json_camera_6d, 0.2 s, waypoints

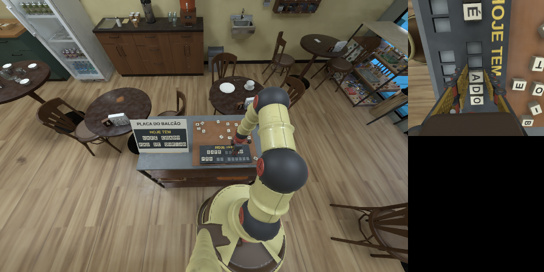R 242 121 1107, 0 50 86, -2 -86 50, 34. Base. Head -2 59. Camera 1068, 0 -51 -86
{"arm": {"position": [0.242, 0.121, 1.107], "rotation": [-1.000, 0.013, -0.010, -0.017, -0.864, 0.504], "gripper": 0.034}, "base": [0.000, 0.000, 0.000], "head": [-0.026, 1.034]}

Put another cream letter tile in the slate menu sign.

{"arm": {"position": [0.242, 0.121, 1.107], "rotation": [-1.000, 0.013, -0.011, -0.017, -0.864, 0.503], "gripper": 0.045}, "base": [0.000, 0.000, 0.000], "head": [-0.028, 1.033]}
